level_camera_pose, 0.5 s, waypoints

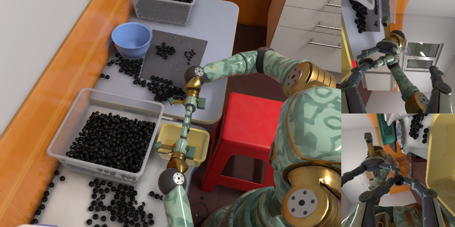R 67 743 524, -16 21 -96, 8 98 20, 10, tips 0 -10 97, 0 11 97. L 63 701 509, 22 -1 97, 0 -100 -1, 83, tips 0 50 96, 0 -44 95. Camera 1604, 2 79 61, 100 -3 0
R517686381484521404508598520010t500500500i500500500 L516675377522499597500400499083t500500500i500500500

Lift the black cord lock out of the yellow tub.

R517687382485531406511595530000t500516491i500470478 L516677378522512597502401511083i500477491
